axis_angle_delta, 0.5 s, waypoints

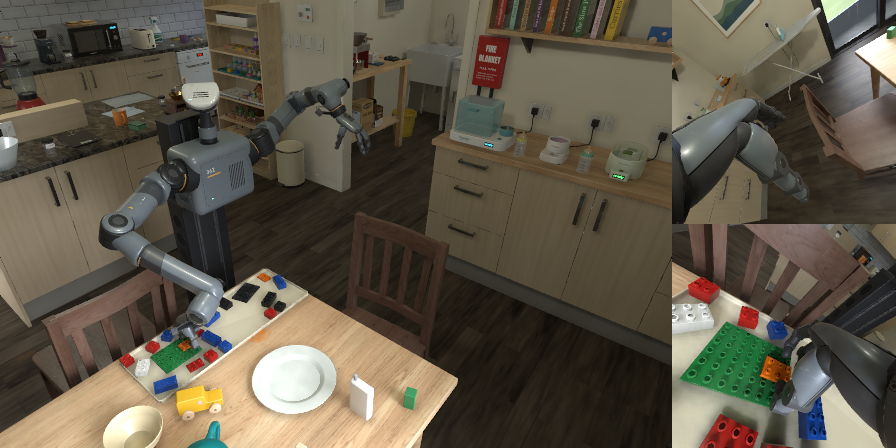R 419 -438 22, 0 -7 -100, -98 18 -1, 22, tips 17 20 108, 26 73 109, 6 45 72, -13 41 64. L 432 378 432, 1 0 -100, -97 -26 -1, 96, tips 17 13 122, 29 -106 123, 6 -107 125, -18 -107 121. Base. Camera 1450 -943 1106, -54 66 -52, 77 64 0

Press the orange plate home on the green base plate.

right position: 0.1 0.0 0.7; rotation: 0.39 -0.01 -0.92 3.3; gripper: 1.1; thumb: 0.0 0.5 0.0; index: -0.2 -1.1 0.0; middle: 0.0 -0.1 0.3; ring: 0.0 -0.1 0.2
left position: 0.0 0.0 0.0
base: 0.0 0.0 0.0
